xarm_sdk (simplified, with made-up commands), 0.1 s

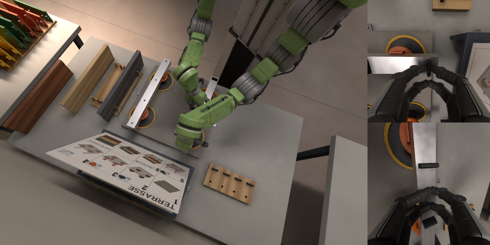R 321 117 917, -20 36 -91, -45 79 41, 0, tips 19 0 144, 18 9 147, -18 7 146, -18 -2 144. L 497 198 922, 3 0 -100, 87 49 2, 2, tips 19 9 146, 18 -9 146, -18 -5 145, -18 5 145. Base. Camera 634 304 1691, -25 -23 -94, -79 61 6
right.set_servo_cartesian([320.8, 116.8, 917.2, 155.7, 0.4, -150.3])
right.set_gripper_position(0)
right.move_thumb(18.6, -0.1, 143.7)
right.move_index(18.4, 8.8, 146.5)
right.move_middle(-18.4, 6.8, 146.3)
right.move_ring(-18.4, -2.3, 144.1)
left.set_servo_cartesian([496.5, 198.4, 921.5, 178.8, 0.9, 119.0])
left.set_gripper_position(11)
left.move_thumb(18.8, 8.9, 145.7)
left.move_index(18.4, -8.7, 146.3)
left.move_middle(-18.4, -4.9, 145.2)
left.move_ring(-18.4, 4.5, 145.3)
base.move(0.0, 0.0, 0.0)

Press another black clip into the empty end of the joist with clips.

right.set_servo_cartesian([320.9, 117.0, 916.5, 155.8, 0.0, -150.3])
right.set_gripper_position(3)
right.move_thumb(18.6, -1.6, 142.3)
right.move_index(18.4, -1.7, 140.0)
right.move_middle(-18.4, -2.2, 139.8)
right.move_ring(-18.4, 2.2, 140.2)
left.set_servo_cartesian([496.7, 198.5, 921.8, 179.1, 1.3, 119.0])
left.set_gripper_position(0)
left.move_thumb(18.8, 9.7, 145.6)
left.move_middle(-18.4, -5.0, 145.3)
left.move_ring(-18.4, 4.6, 145.4)
base.move(0.1, -0.2, 0.0)
